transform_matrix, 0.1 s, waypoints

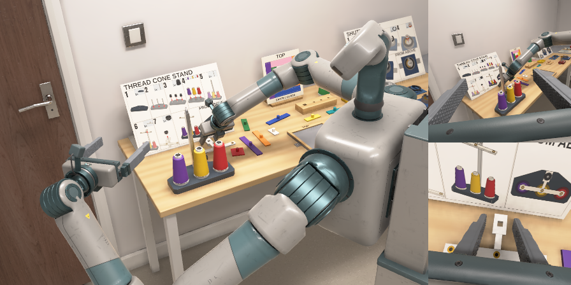R 807 -258 20, 58 -27 -77, -42 -91 0, 51. L 556 340 395, 36 -93 -9, -93 -37 3, 128. Base. Camera -315 947 1019, 57 -63 -52, -76 -64 -6
right matrix: 0.695 -0.422 0.582 0.807 -0.325 -0.907 -0.269 -0.258 0.641 -0.002 -0.767 0.020; gripper: 0.051
left matrix: 0.066 -0.930 0.361 0.556 -0.076 -0.365 -0.928 0.340 0.995 0.034 -0.094 0.395; gripper: 0.128
base: 0.000 0.000 0.000

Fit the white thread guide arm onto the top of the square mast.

right matrix: 0.694 -0.421 0.583 0.807 -0.324 -0.907 -0.269 -0.258 0.642 -0.003 -0.766 0.020
left matrix: 0.065 -0.930 0.361 0.556 -0.076 -0.365 -0.928 0.340 0.995 0.033 -0.095 0.395
base: 0.000 0.000 0.001
